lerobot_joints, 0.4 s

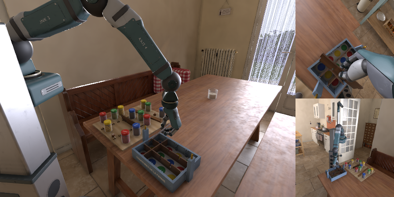R joints 85 60 84 36 41, 139 -527 910, 35 50 -80, -47 -65 -61, 0, tips 15 39 124, 25 54 126, 6 54 125. Torso joints 793. Base. Camera -438 -516 1303, 92 9 -39, 9 -100 -2
{"j1.pos": 85.0, "j2.pos": 60.5, "j3.pos": 84.1, "j4.pos": 35.9, "j5.pos": 40.6, "grip.pos": 0, "thumb_x.pos": 15.1, "thumb_y.pos": 38.6, "thumb_z.pos": 124.2, "index_x.pos": 24.5, "index_y.pos": 53.5, "index_z.pos": 125.5, "middle_x.pos": 5.8, "middle_y.pos": 54.1, "middle_z.pos": 125.2, "t1.pos": 793.3, "forward.pos": 0.0, "left.pos": 0.0, "turn_left.pos": 0.0}

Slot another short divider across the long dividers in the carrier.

{"j1.pos": 87.8, "j2.pos": 70.9, "j3.pos": 74.7, "j4.pos": 37.0, "j5.pos": 43.2, "grip.pos": 0, "thumb_x.pos": 16.3, "thumb_y.pos": 51.1, "thumb_z.pos": 119.8, "index_x.pos": 22.6, "index_y.pos": 46.4, "index_z.pos": 122.8, "middle_x.pos": 5.4, "middle_y.pos": 47.7, "middle_z.pos": 122.2, "t1.pos": 793.4, "forward.pos": 0.0, "left.pos": 0.0, "turn_left.pos": 0.0}
